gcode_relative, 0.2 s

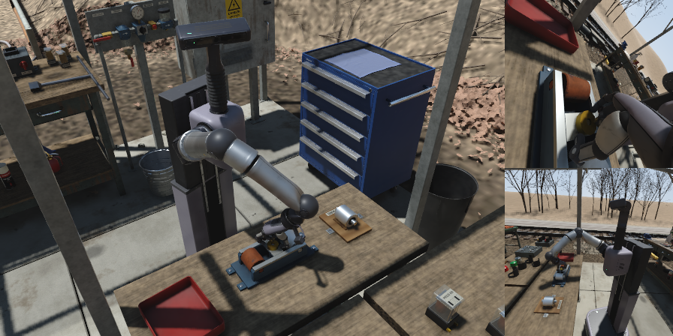R 461 -183 924, -1 0 -100, -88 -47 0, 29, tips 13 11 90, 13 68 91, 5 37 62, -8 34 55. Base. Camera 1052 -826 1870, -58 56 -59, 72 69 -4

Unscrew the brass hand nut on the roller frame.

G91 G1 X0.1 Y-0.4 Z-0.5 A0.0 B-0.4 C-0.3 S28.7
